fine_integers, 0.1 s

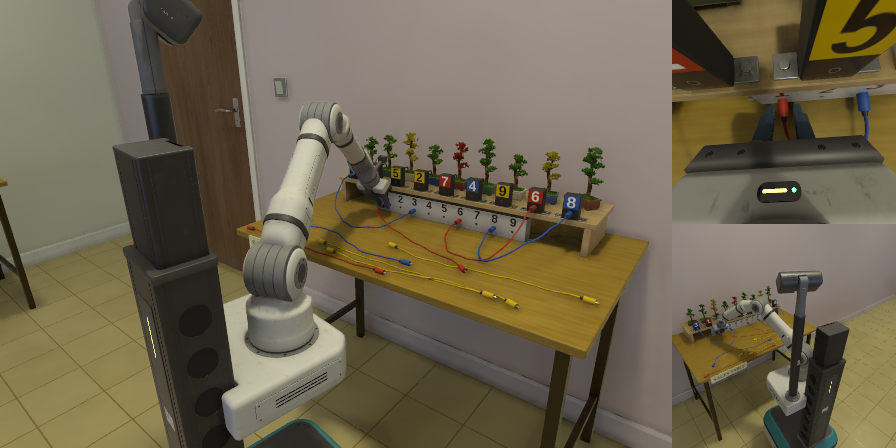R 726 359 35, 57 10 -82, 17 -98 1, 26. Base. Camera -370 -766 568, 57 74 -36, 78 -63 -4
72607,35932,3477,-29366,-2614,-9369,2631,0,0,0

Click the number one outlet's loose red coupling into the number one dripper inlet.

71987,35895,4255,-29402,-2486,-9377,2631,10,0,3
